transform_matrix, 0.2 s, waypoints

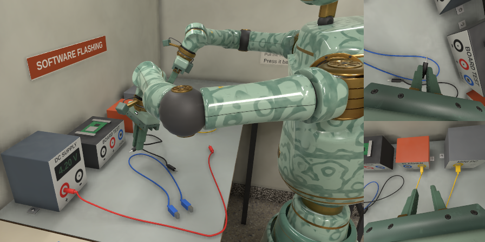R 578 -189 169, 47 11 -88, 22 -98 -1, 30. L 571 146 83, 19 7 -98, 78 -61 11, 10. Base. Camera 244 851 511, 24 -88 -42, -97 -26 0
right matrix: 0.858 0.215 0.467 0.578 0.184 -0.977 0.111 -0.189 0.480 -0.009 -0.877 0.169; gripper: 0.030
left matrix: 0.589 0.784 0.195 0.571 0.788 -0.611 0.073 0.146 0.176 0.110 -0.978 0.083; gripper: 0.010
base: 0.000 0.000 0.000

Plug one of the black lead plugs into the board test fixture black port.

right matrix: 0.858 0.215 0.467 0.578 0.185 -0.977 0.111 -0.189 0.480 -0.009 -0.877 0.169
left matrix: 0.701 0.671 0.243 0.584 0.680 -0.731 0.057 0.148 0.216 0.125 -0.968 0.080; gripper: 0.000
base: 0.000 0.000 0.001
